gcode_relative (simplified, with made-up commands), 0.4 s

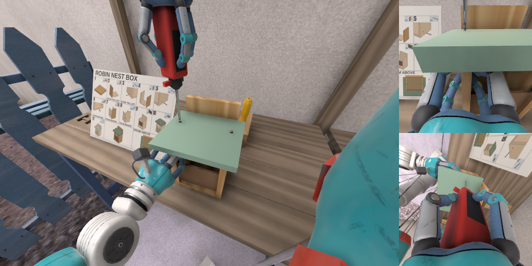R 393 -217 1202, -1 -1 -100, -4 -100 1, 35, tips 0 -25 122, 25 0 122, 0 24 122, -23 0 122. L 377 -184 988, 45 -89 0, -63 -31 71, 17, tips 0 15 122, 15 0 123, 0 -15 123, -16 0 123. Base. Head -42 38. Camera 139 -58 1250, 59 -53 -62, -67 -74 0

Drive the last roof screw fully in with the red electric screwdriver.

T1 G91 G1 X-0.9 Y-0.4 Z-4.8 A0.1 B-0.2 C0.3 S20.6
T2 G91 G1 X0.0 Y0.0 Z0.0 A0.0 B0.0 C0.0 S2.1
T2 M100 (thumb) 0.0 0.5 1.6
T2 M100 (index) 0.0 0.0 -1.0
T2 M100 (middle) -1.0 0.0 -1.0
